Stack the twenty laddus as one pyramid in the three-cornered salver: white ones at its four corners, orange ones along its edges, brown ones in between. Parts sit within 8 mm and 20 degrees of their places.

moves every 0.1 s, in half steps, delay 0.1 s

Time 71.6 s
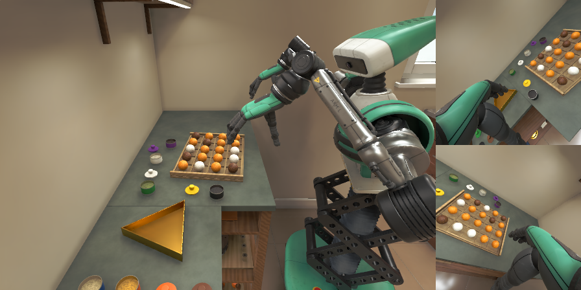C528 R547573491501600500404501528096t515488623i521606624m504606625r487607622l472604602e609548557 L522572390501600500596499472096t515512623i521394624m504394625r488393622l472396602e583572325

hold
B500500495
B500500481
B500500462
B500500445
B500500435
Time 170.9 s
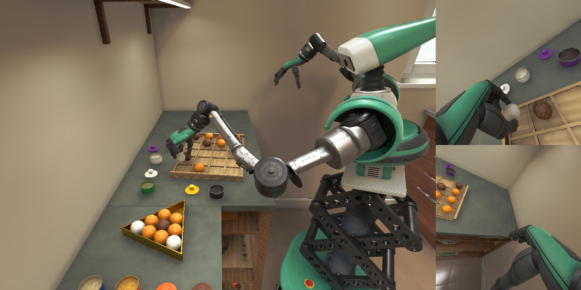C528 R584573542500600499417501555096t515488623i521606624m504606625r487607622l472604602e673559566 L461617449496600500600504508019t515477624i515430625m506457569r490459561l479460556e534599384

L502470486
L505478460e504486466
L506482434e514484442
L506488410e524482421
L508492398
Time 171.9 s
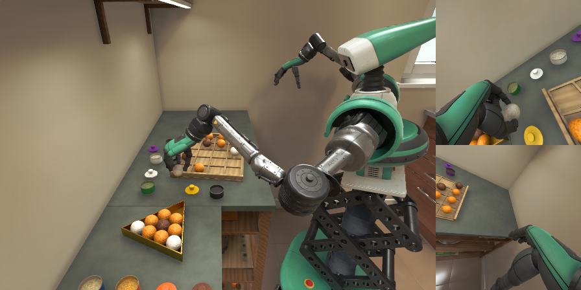C528 R583573542500600499417501555096t515488623i521606624m504606625r487607622l472604602e673559566 L464611413497600500600503508019t515477624i515430625m506457569r490459561l479460556e546587356

L510500396500502502500
L507508402e568364459
L508518410e554404479
L503526436e532454489
L500526464
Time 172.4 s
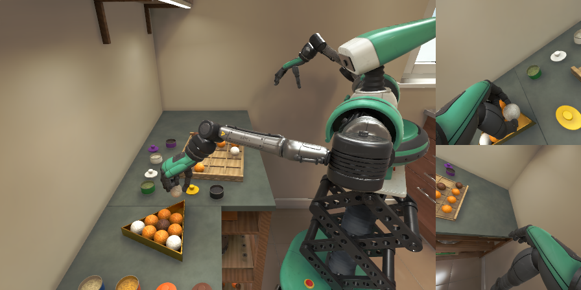C528 R584573543500600499417501555096t515488623i521606624m504606625r487607622l472604602e673559566 L466614388496600500600504508018t515477624i515430625m506457569r490459561l479460556e562558342

L500520488
hold
hold
hold
L500512500
L500526500t502496499m500499499l500500499
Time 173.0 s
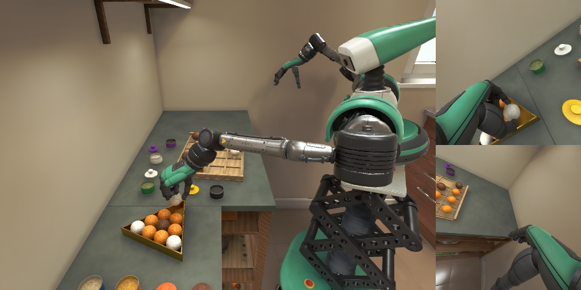C528 R584573542500600499417501555096t515488623i521606624m504606625r487607622l472604602e673559566 L466617385496600500600504508018t515477624i515430625m506457569r490459561l479460556e564555341

L500536500
L500534500
L500526500
L500516498
L500508498t499497500
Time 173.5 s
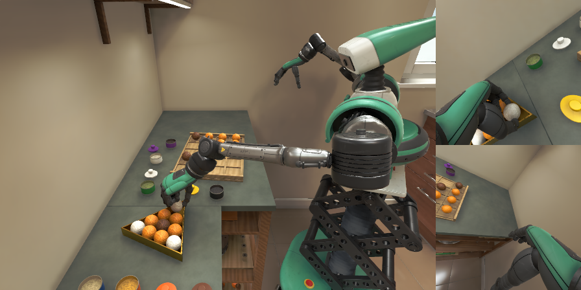C528 R584573542500600499417501555096t515488623i521606624m504606625r487607622l472604602e673559566 L466624385497600500600503508019t516476624i515430625m506456568r490459561l479460555e563557342

hold
hold
hold
Li500503500
L500496500t500499500i500501500
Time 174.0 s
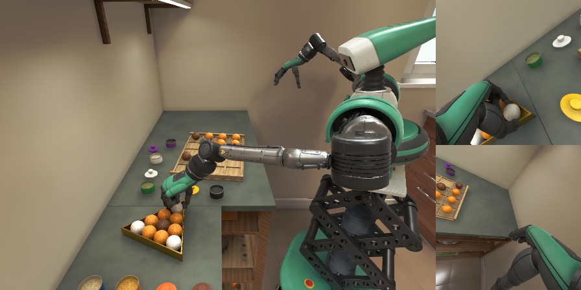C528 R584573542500600499417501555096t515488623i521606624m504606625r487607622l472604602e673559566 L466626385496600500600504508019t515477624i515430625m506456568r490459561l479460555e563557342

L500494500t500501500i500499500
L500490500t500502500i500499500
L502482500t500502500i500498500
L503470505t500505500i500495500m500500502r500500501l500500501
L507452519t500508500i500492500m500501504r500500502l500501502
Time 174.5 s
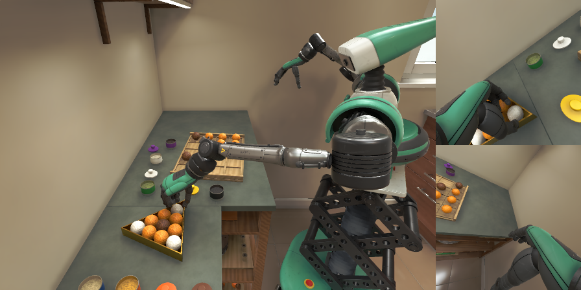C528 R584573542500600499417501555096t515488623i521606624m504606625r487607622l472604602e673559566 L466624385496600500600504508021t515479624i515429625m506456568r490459561l479460555e563557342

L511440541i500493500m500501504r500501504l500501503
L519450566500500502500m500500503
L523468587499500504500m500500502l500500502
L525488600499500506500m500500502r500500502
L525498602499498506500l501500502
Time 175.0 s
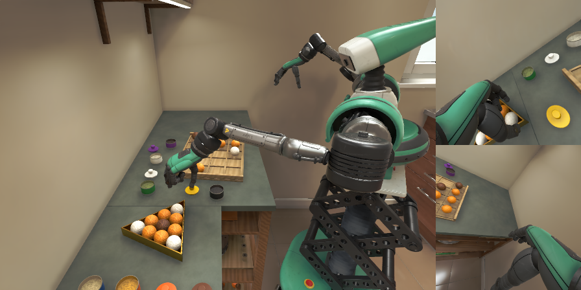C528 R584573542500600499417501555096t515488623i521606624m504606625r487607622l472604602e673559566 L470613397495600500600505508033t515486624i515420625m506456573r491460565l478461558e561559342

L527502602
L527502600499500504500
L527504602499500506500
L527508602499500506500
L525514598501500506500
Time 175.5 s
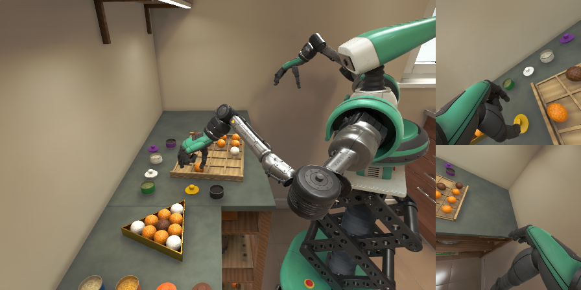C528 R583573542500600499417501555096t515488623i521606624m504606625r487607622l472604602e673559566 L476612423490599499599510508033t515486624i515420625m506457574r491460566l479461560e548587353

L522522585
L517530556500500502500e483528540
L507530528e493512517
L503520509
hold
